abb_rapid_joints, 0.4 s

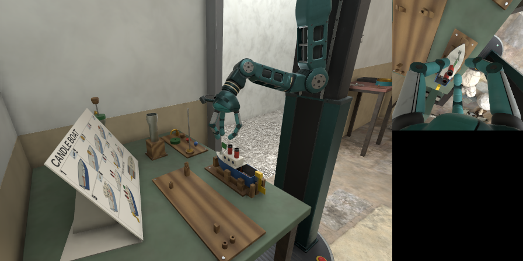R joints 28 -18 126 21 -68 152, 338 -89 158, 9 1 -100, -100 2 -9, 35, tips 0 -27 152, 22 13 152, -22 13 153. Torso joints 836. Base. Camera 811 435 460, -52 -77 -38, -82 57 -3
MoveAbsJ [27.9,-17.6,125.6,20.6,-67.7,152.3], vmax, fine, tool0;
g_MoveTo 35.2;
Set_thumb [0.0,-26.5,152.3];
Set_index [22.1,12.8,152.3];
Set_middle [-22.2,12.8,152.6];
Set_torso [836.0];
Set_base [0.0,0.0,0.0];

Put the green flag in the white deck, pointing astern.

MoveAbsJ [25.3,-11.1,132.8,17.4,-80.2,159.4], vmax, fine, tool0;
g_MoveTo 39.4;
Set_thumb [0.0,-28.2,152.2];
Set_index [24.4,13.9,152.4];
Set_middle [-24.5,13.9,152.6];
Set_base [-0.2,0.0,0.0];
